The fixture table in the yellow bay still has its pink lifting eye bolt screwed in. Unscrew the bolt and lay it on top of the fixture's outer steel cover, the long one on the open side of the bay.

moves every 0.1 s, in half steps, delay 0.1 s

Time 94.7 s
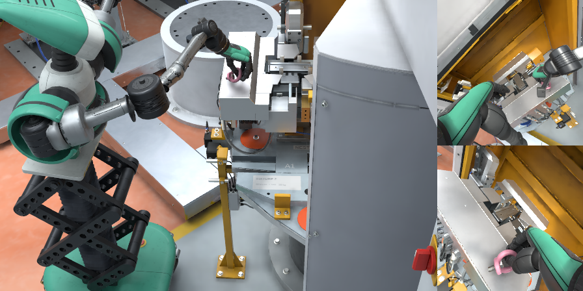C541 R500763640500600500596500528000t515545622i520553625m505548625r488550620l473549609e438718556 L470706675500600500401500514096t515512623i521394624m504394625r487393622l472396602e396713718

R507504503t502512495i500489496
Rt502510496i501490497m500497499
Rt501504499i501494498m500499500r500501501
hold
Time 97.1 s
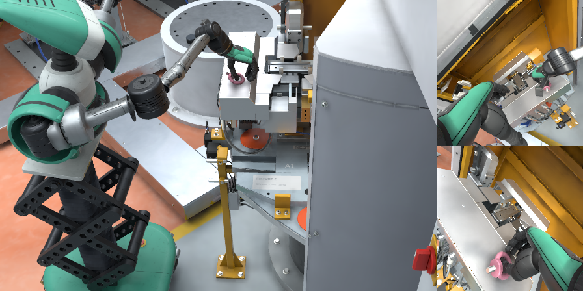C541 R502764641500600500596500528020t515529624i521564625m504565625r488565622l473567609e438719557 L470706675500600500401500514096t515512623i521394624m504394625r487393622l472396602e396713718

R498492500
R500484500
R500478500
R498470500
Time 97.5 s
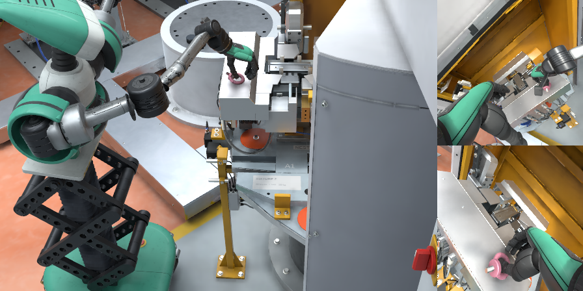C541 R502762641500600500596500528021t515529624i521564625m504565625r488565622l473567609e438719558 L470706675500600500401500514096t515512623i521394624m504394625r487393622l472396602e396713718

R498462499
R500458498
R500460500
R500470500
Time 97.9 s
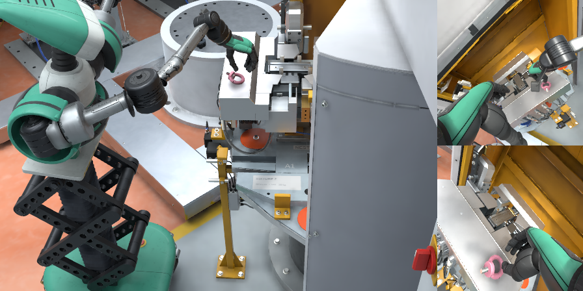C541 R502755641500600500596500528021t515529624i521564625m504565625r488565622l473567609e437715558 L470706675500600500401500514096t515512623i521394624m504394625r487393622l472396602e396713718

R498486500
hold
hold
hold
R495482489t500494500i500507500m500506500r500507500l500506500
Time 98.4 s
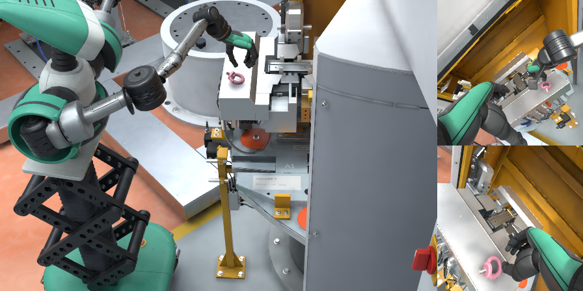C541 R501751641500600500596500528021t515529624i521564625m504565625r488565622l473567609e436714559 L470706675500600500401500514096t515512623i521394624m504394625r487393622l472396602e396713718

R489464478t500488500i500512500m500512500r500510500l500512500
R483452469t500483500i500517500m500514500r500516500l500517500e497466462
R479446464t500482500i500518500m500515500r500513501l500518499e494458458
R479446464t500482500i500518500m500517500r500518500l500514498
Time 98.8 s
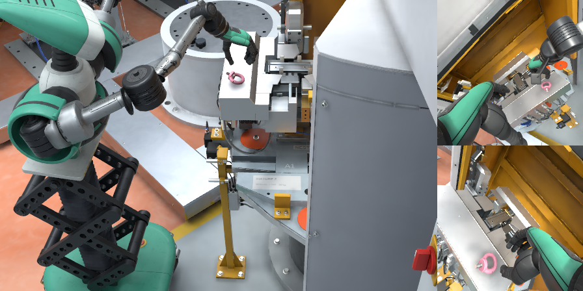C541 R499745637500600500596499527042t515519624i521575625m504575625r488575622l472578610e436709554 L470706675500600500401500514096t515512623i521394624m504394625r487393622l472396602e396713718

R483454469t500482500i499517500m500519500r500517500l500513497
R486464477t501482499i499514500m500520500r500520499l500512495e492476475
R492472483t501486499i500510500m500515500r500516499l500510496e488470484
R496484491500500500500l500508496e489476490
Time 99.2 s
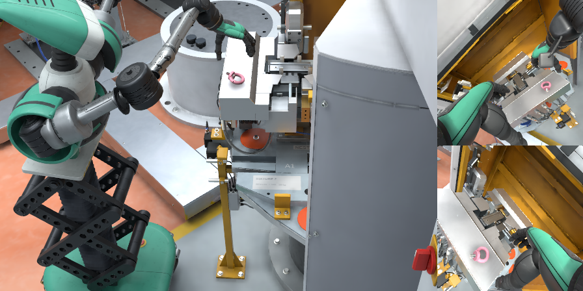C541 R496735630501600500596499528086t515496624i521597625m504597626r487596622l472596606e435703546 L470706675500600500401500514096t515512623i521394624m504394625r487393622l472396602e396713718

Ri500505499e497494495
Rt500499500
hold
hold
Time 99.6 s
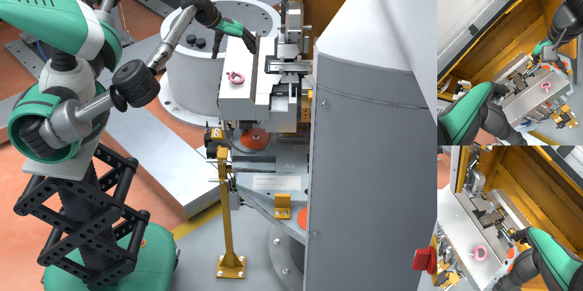C541 R495733629501600500596499528096t515488623i521605625m504606626r487606621l472604602e434700545 L470706675500600500401500514096t515512623i521394624m504394625r487393622l472396602e396713718

hold
hold
hold
hold
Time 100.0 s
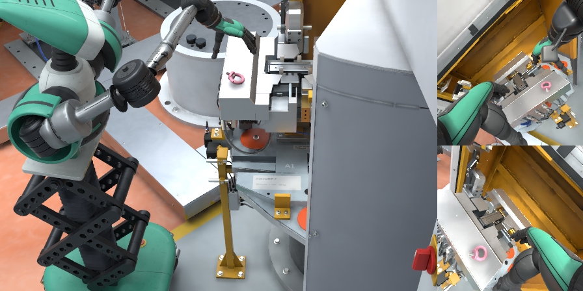C541 R495733629501600500596499528096t515488623i521606624m504606626r487606621l472604602e434700545 L470706675500600500401500514096t515512623i521394624m504394625r487393622l472396602e396713718

hold
hold
hold
hold
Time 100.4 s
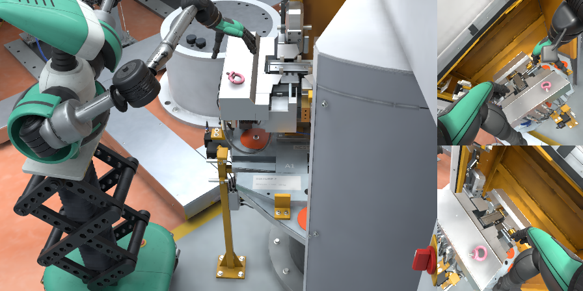C541 R495733629501600500596499528096t515488623i521606624m504606626r487606621l472604602e434700545 L470706675500600500401500514096t515512623i521394624m504394625r487393622l472396602e396713718

done
